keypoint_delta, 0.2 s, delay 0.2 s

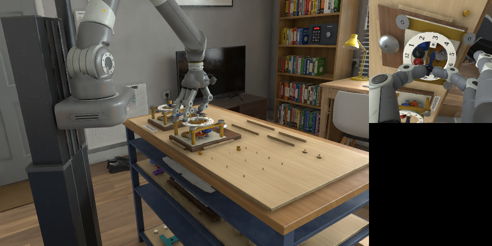R 38 318 1174, 0 100 0, -76 0 -65, 9, tips 0 -19 159, 30 95 177, 0 13 160, -30 105 172. Base. Camera 461, -1 30 95, 100 5 0

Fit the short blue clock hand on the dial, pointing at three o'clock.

R499502500493499493507500506t500510495i500500500m500486492r500503498 B500500500
